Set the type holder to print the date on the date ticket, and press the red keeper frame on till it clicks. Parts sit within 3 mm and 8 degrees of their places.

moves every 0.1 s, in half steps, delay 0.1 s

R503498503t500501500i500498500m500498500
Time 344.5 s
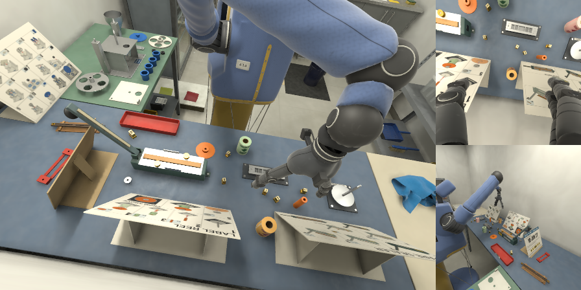C555 R564622304500600500600500497153t500408677i515590678m485590678e487522386

Rt500495497i500497500m500497500
Rt500511504i500479506m500479506
Rt500528509i500478506m500478506
Rt500528509i500478505m500478505
Rt500523505i500486501m500477503
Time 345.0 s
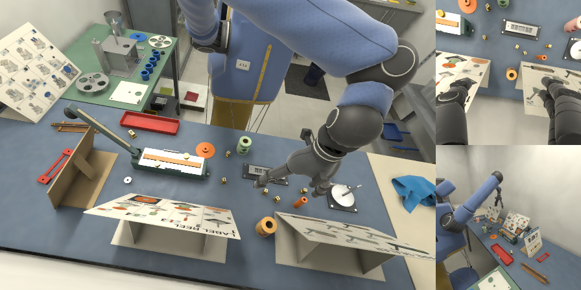C555 R564622304500600501600500497132t500419681i515574683m485574683e487522386

Rt500514502i500490500m500477502
Rt500510500i500492499m500477500
Rt500509500i500492499m500482499
Rt500509499i500492499m500487498
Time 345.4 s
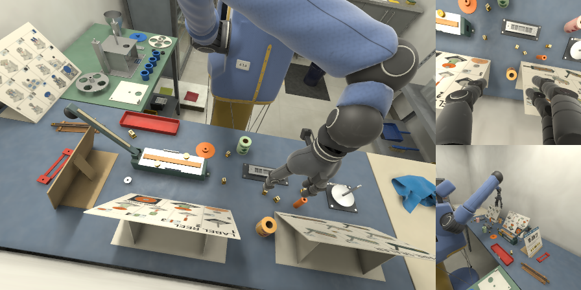C555 R564622304500600501600500497086t500444686i515558684m485546686e487522386

Rt500511498i500493498m500491497
Rt500511497i500493498m500493497
Rt500511497i500494498m500493497
Rt500511496i500493498m500493497
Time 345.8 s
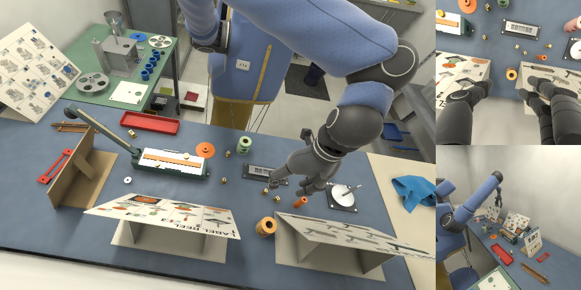C555 R564622304500600501600500497057t500459683i515547681m485530682e487522386

Rt500511495i500494497m500494496
Rt500510495i500495497
R504496504m500498499
R504494504i500499500
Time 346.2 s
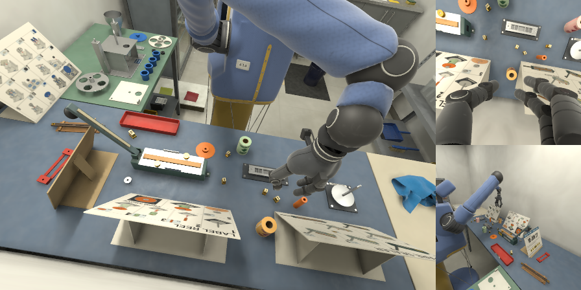C555 R564622304500600501600500497038t500471678i515540678m485523678e487522386

hold
hold
hold
R503496503
R503490503e503496494
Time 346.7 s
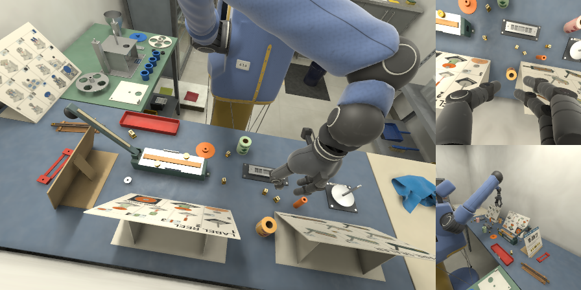C555 R564622304500600500600500497035t500474677i515539678m485522678e487521386

R503480503e503486494
R503468503e503474494
R502460504e503468494
R503452503e503460497
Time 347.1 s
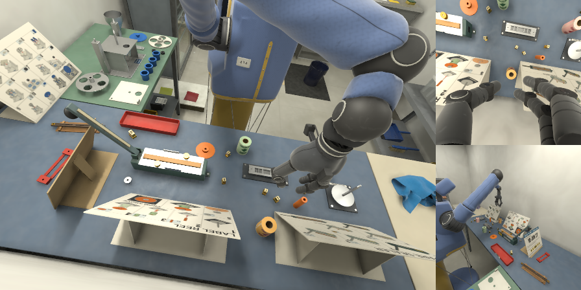C555 R564617304500600501600500497035t500474677i515539678m485522678e487518386

R503446503e504458498
R503444503e507456498
R503450503e504460496
R501450501e504460496
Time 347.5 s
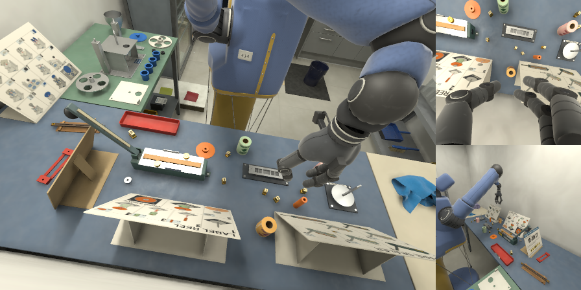C555 R564606304500600500600500497035t500474677i515539678m485522678e487508387

R501456501e503462494
R503456503e503462494
R503454503e503462494
R503454503e503462494
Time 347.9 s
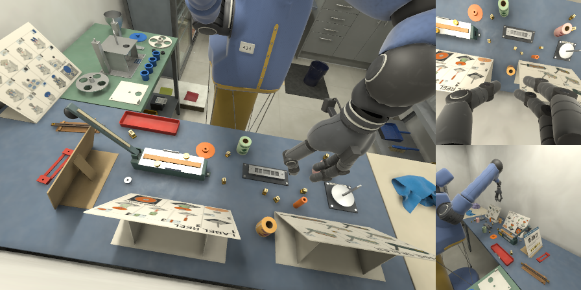C555 R564597304500600501600500497035t500474677i515539678m485522678e487499387

R503454503e504460496
R503454503e504460496
R503454503e503460494
R503454503e503462494
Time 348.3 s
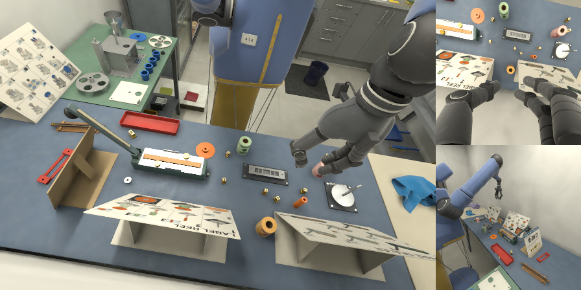C555 R564588304500600500600500497035t500474677i515539678m485522678e488490387

R503454503e504462496
R503456503e504464496
R503456503e503464494
R503456503e503462494
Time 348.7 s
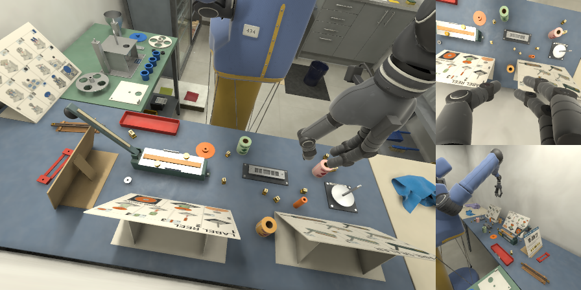C555 R564579304500600501600500497035t500474677i515539678m485522678e488481387

R503454503e503460494
R503454503e503460494
R503452503e503460494
R502452504e504460496
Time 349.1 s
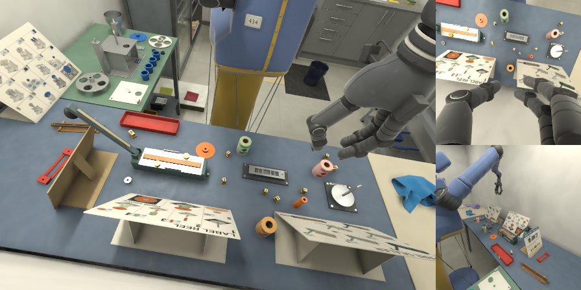C555 R564570304500600500600500497035t500474677i515539678m485522678e487471387

R502454504e504462496
R503460503e503466494
R503468503e501468490
R503476503e501476490
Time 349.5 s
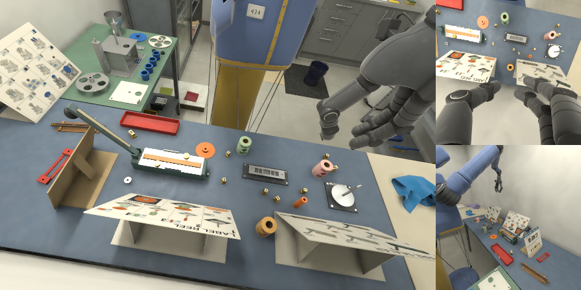C555 R564561304500600500600500497035t500474677i515539678m485522678e487463387

hold
hold
hold
hold
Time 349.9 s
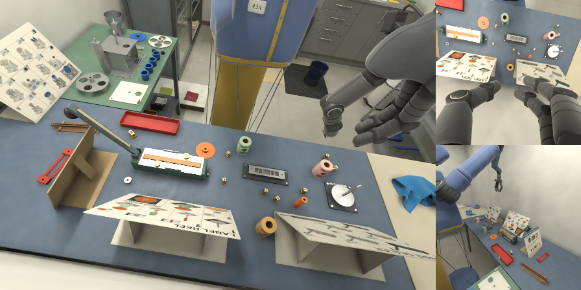C555 R564560304500600501600500497035t500474677i515539678m485522678e487459386

hold
R482504505500498500500
R456516505500494500500
R422528506500490500500
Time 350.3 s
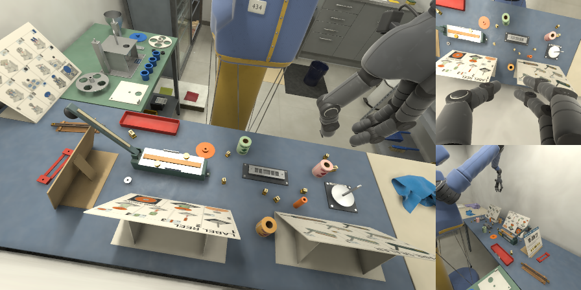C555 R561560304500600501600500498035t500474677i515539678m485522678e486459386

R400538507500488500500e422512506
R388542507500486500500e417514512
R388542507499484501500e418516513
R390544508499482501500e418518513
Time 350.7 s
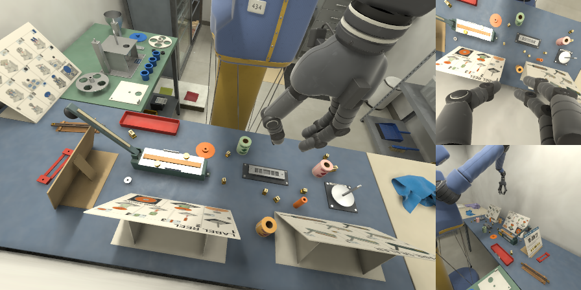C555 R540569305501600500600499508035t500474677i515539678m485522678e469461388

R387544509500480500500e421518516
R387544509501478501500e417532512
R387544509501478501500e410548505
R387544506499478501500
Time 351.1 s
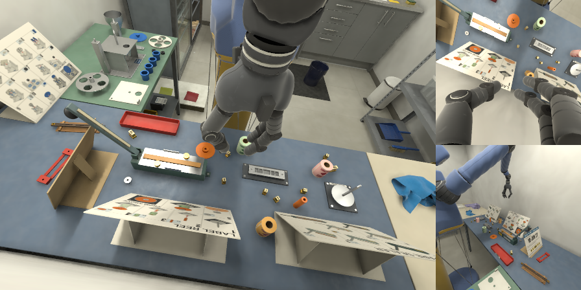C555 R516579306500600500597499523035t500474677i515539678m485522678e451465392

R384544506499478501500
R387542509500478503500
R388542510500478503500e423552515
R390542508500478500500e423554518
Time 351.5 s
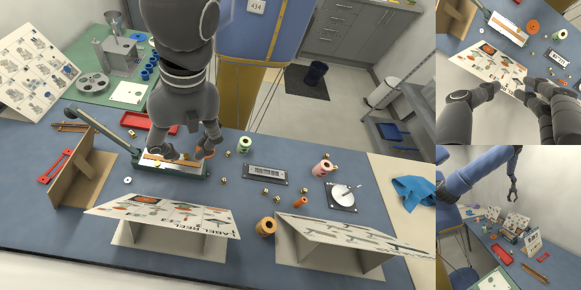C555 R491589307500600500592500538035t500474677i515539678m485522678e434473397

R386546507500476500500
R387542506499476501500e431552520
R388542507500476503500e431558520
R388544507500478503500e441548521
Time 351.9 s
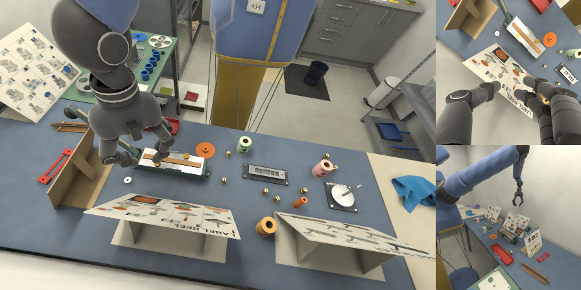C555 R463600308501600500583499555035t500474677i515539678m485522678e414486403

R390544508499478501500e453536524
R388544507499478501500e444552524
R387542509499478501500e443562523
R384544509499478501500e452552521
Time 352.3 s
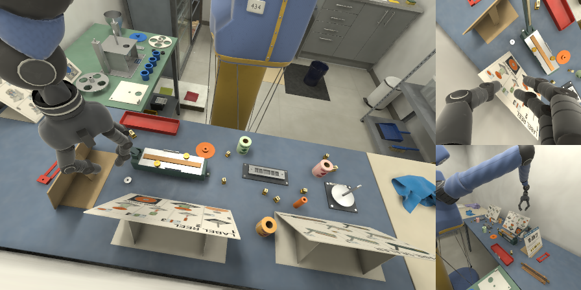C555 R439610309501600500573499568035t500474677i515539678m485522678e402495409

R386544507499480501500e455554521
R386544507499480501500e457560519
R388542507499482501500
R388544507500484503500e469552512
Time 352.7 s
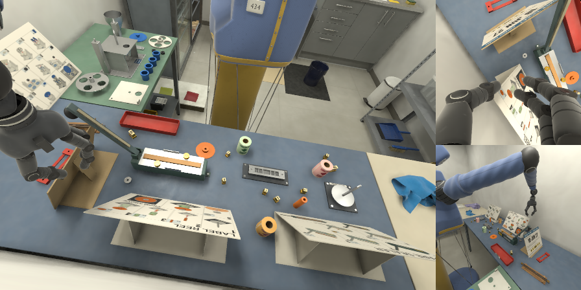C555 R414620310501600500562499578035t500474677i515539678m485522678e393506415

R394540507500484503500e471556511
R408536507499486501500
R422528506499490501500
R442518506497494503500
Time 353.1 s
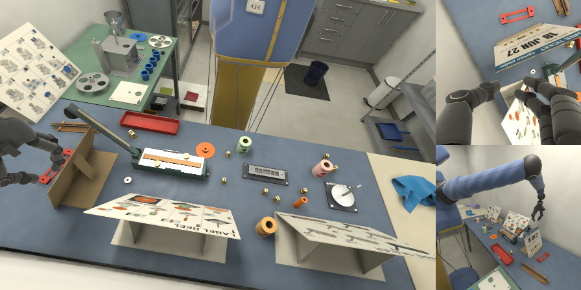C555 R396628311501600500555499584035t500474677i515539678m485522678e388513417

R460512504
R483504503500498503500
hold
R504496501
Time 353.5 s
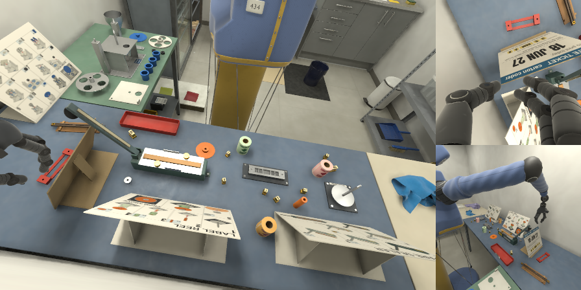C555 R388630311500600500553500585035t500474677i515539678m485522678e387516418

hold
hold
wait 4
R528502505500498500500
R554510507
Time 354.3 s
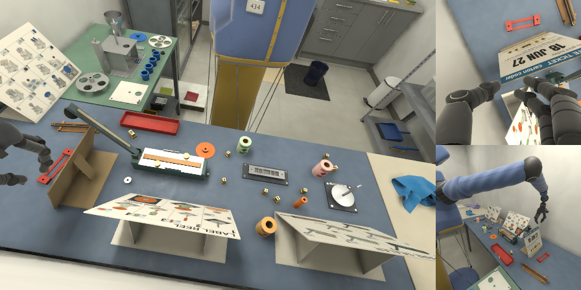C555 R388631311500600500553500585035t500474677i515539678m485522678e387515418

R587520511500494500500
R608528514500492500500e498530487
R622530514499490499500e502530480
R625534517499490499500e511518474
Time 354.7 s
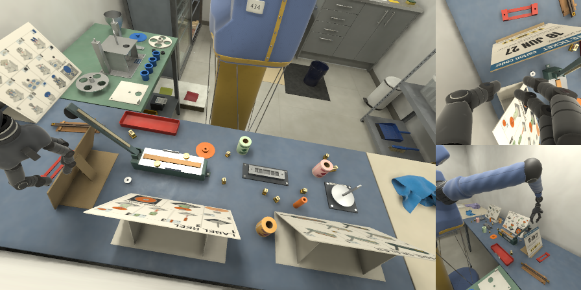C555 R404635313499600500549500587035t500474677i515539678m485522678e387518417

R629532515500488500500
R629534515501488499500
R629532515500488497500
R626534518500488497500e530512454
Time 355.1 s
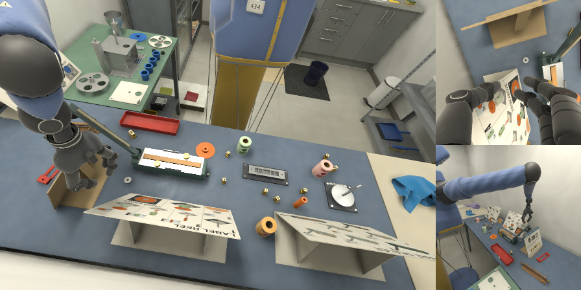C555 R430642315499600500542501591035t500474677i515539678m485522678e391520410

R626532515499486499500e538508448
R626532515501486499500e544510442
R626532515501486499500e545516441
R626534515500486497500e551512441
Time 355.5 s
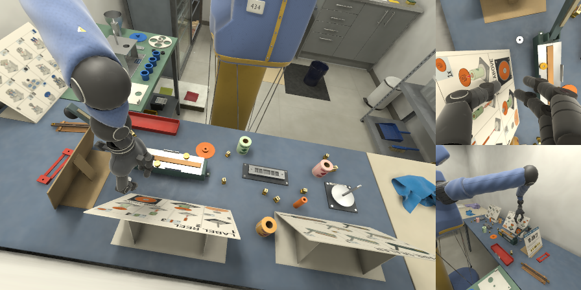C555 R456650318499600500533500594035t500474677i515539678m485522678e398521400

R625534514499486499500
R626532515499484499500
R626530515499484499500
R625534517501486499500e569522436
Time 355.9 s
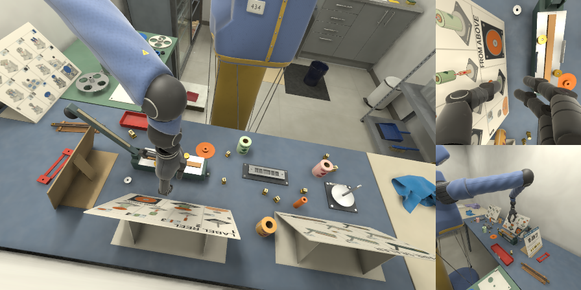C555 R482658321499600499523501597035t500474677i515539678m485522678e411523386

R628534514501486499500e580522433
R628534514499486499500e582522437
R626534515499486499500e583526441
R623532515499486499500e586528444
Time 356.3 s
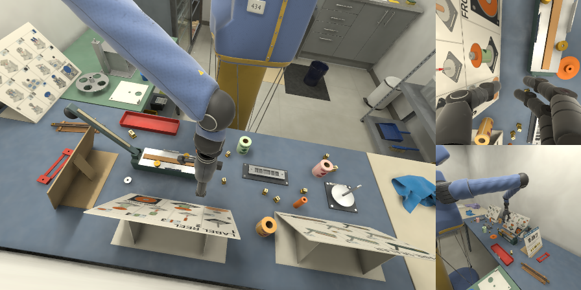C555 R512667324499600500512500599035t500474677i515539678m485522678e432528369

R626532515500488500500e591532445
R626532515500488500500e596532448
R626534515499488499500e596534454
R626532515499488499500e601534458
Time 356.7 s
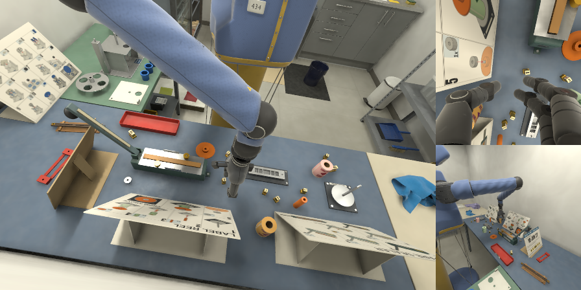C555 R535673326499600500504500600035t500474677i515539678m485522678e448532360

R623532515500490500500e602536462
R619532514500490500500e600536468
R604530513499492499500e586534477
R584528511499494499500e572532483
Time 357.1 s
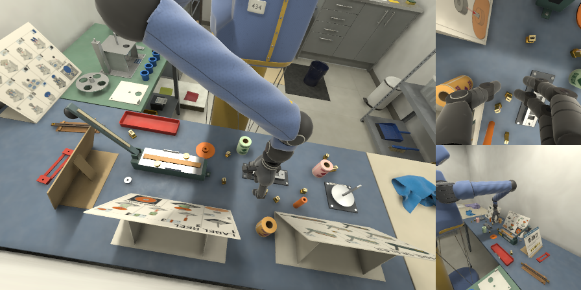C555 R560680329499600500496500600035t500474677i515539678m485522678e471539352

R558526508e552526489
R534524505499498499500e531524494
R516516504
hold
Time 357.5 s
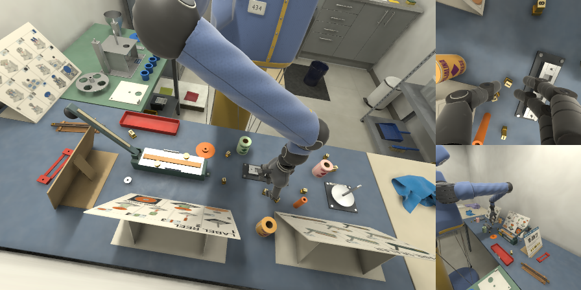C555 R573687331499600500493500600035t500474677i515539678m485522678e483544349

hold
hold
hold
hold
hold
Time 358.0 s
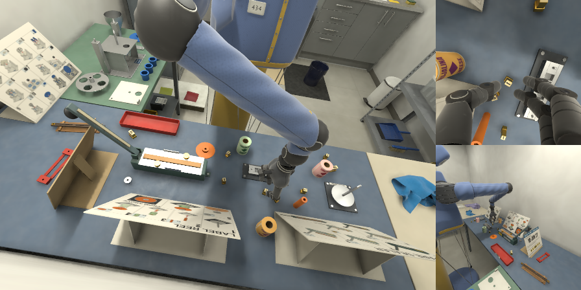C555 R574687331500600500493500600035t500474677i515539678m485522678e483545349

hold
R500518503500496500500
R500538506500494500500
R502546504
R501540501
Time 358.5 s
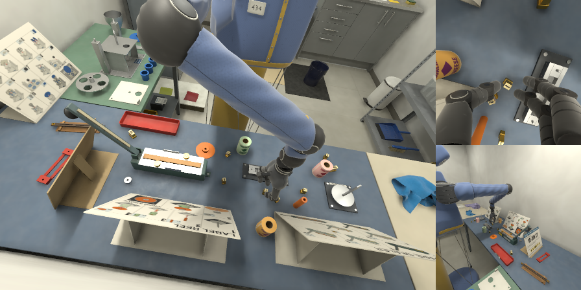C555 R574693331500600500490500599035t500474677i515539678m485522678e484547349

R501522501
hold
R503498503
hold
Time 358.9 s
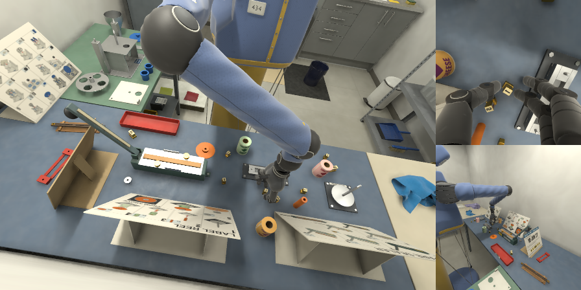C555 R574697331500600500490500599035t500474677i515539678m485522678e484551349

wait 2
Rt500505501m500495500
hold
Rt500506500m500494499
Rt500505500m500494499
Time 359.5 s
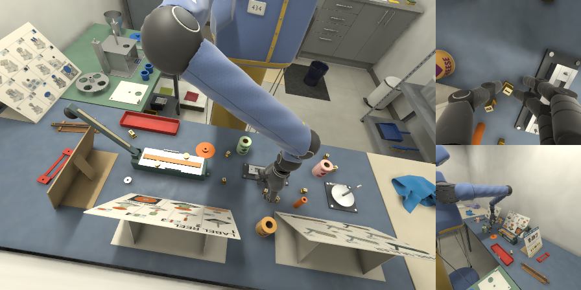C555 R574697331500600500490500599029t500477677i515539678m485519678e484552349

Rt500503499m500494498
Rm500494499
Rt500502499m500494498
Rt500503499m500494498
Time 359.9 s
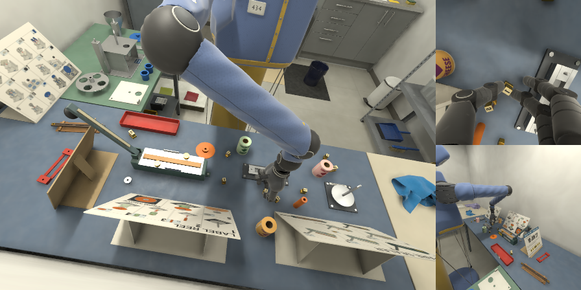C555 R574697331500600500490500599023t500481677i515539678m485513677e484552349

Rt500504499m500493497
Rt500505499m500493497
Rt500506498m500493497
Rt500507498
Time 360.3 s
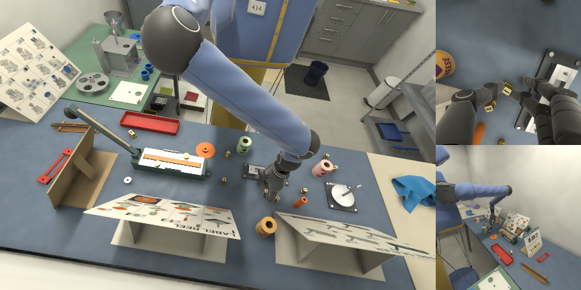C555 R574697331500600500490500599022t500481677i515539678m485512677e484552349

R501496501
R501492501
R503486503
R503478503
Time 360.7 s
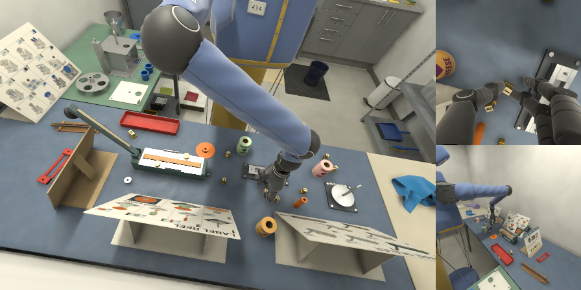C555 R574697331500600500490500599021t500482677i515539678m485513677e484551349

R502470504
R500468503
R501470501
R501480501
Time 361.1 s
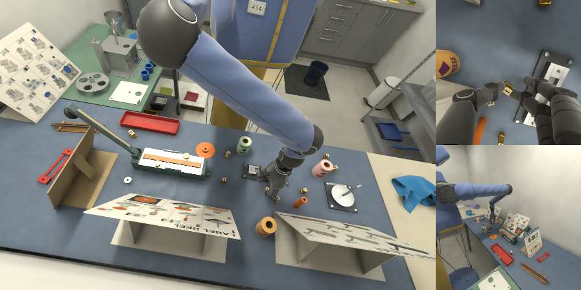C555 R574692331500600500490500599021t500482677i515539678m485513677e483548349

hold
hold
hold
R503476503500496500500e503482500
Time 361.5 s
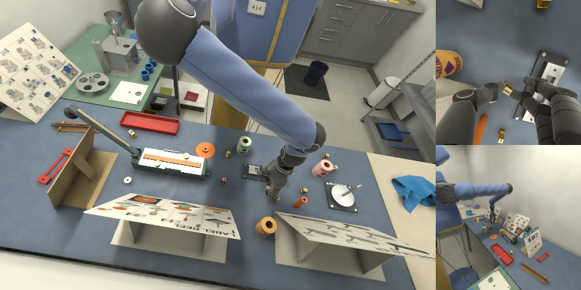C555 R574690331500600500490500599021t500482677i515539678m485513677e483547349

R500458508500492500500
R491450536499482501500
R479462568500472503500
R474470583500466503500
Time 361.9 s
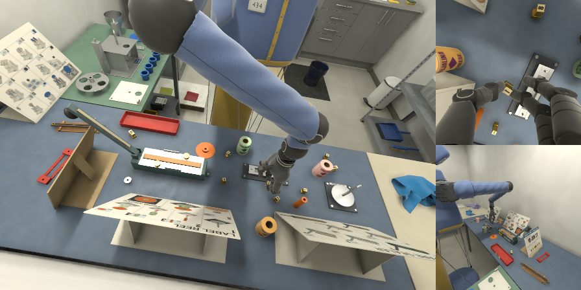C555 R572682336500600499481501598021t500482677i515539678m485513677e482541350

R474490588500466503500e483480506
R478512576500474503500e492498503
R484526557501484501500e494516500
R492532531
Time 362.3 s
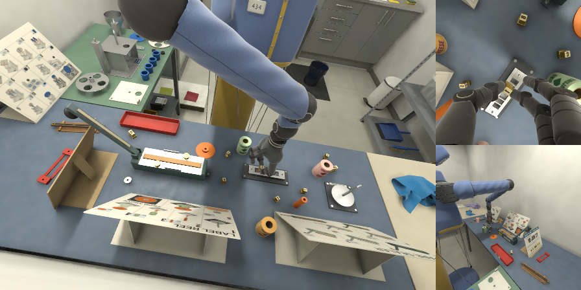C555 R567682352498600498461501592021t500482677i515539678m485513677e478536351

R497530511
R500518503501500501500
hold
hold
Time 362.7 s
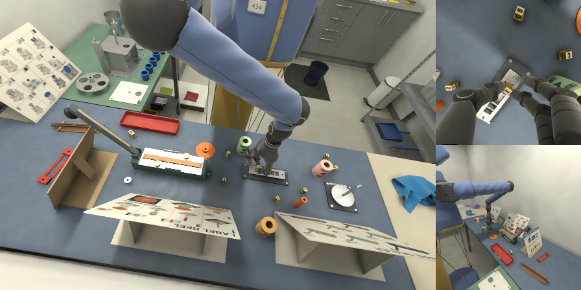C555 R566687354498600499459500591021t500482677i515539678m485513677e478541350

R503502506
R504508507501498499500
R504508507
R503506503
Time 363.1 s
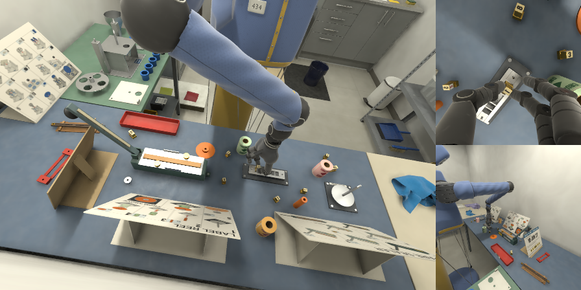C555 R566689355499600500458500591021t500482677i515539678m485513677e478541350

R503504503
R503502503
R503500503
R503502503
